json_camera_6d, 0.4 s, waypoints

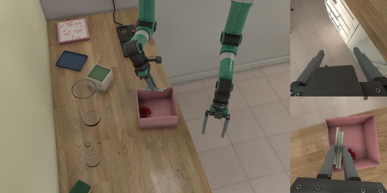R 39 -43 1400, 37 64 67, -13 75 -65, 19. L 323 173 1405, -10 90 42, -98 -17 13, 80. Base. Camera 2134, 0 -60 -80
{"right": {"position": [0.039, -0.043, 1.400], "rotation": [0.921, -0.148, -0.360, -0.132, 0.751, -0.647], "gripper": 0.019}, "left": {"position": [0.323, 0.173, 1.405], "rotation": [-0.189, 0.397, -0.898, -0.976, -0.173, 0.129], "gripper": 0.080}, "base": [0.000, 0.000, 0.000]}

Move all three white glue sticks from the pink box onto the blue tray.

{"right": {"position": [-0.045, -0.096, 1.427], "rotation": [0.765, 0.232, -0.601, -0.591, 0.624, -0.511], "gripper": 0.000}, "left": {"position": [0.323, 0.173, 1.405], "rotation": [-0.189, 0.397, -0.898, -0.977, -0.171, 0.130], "gripper": 0.080}, "base": [0.000, 0.000, 0.000]}
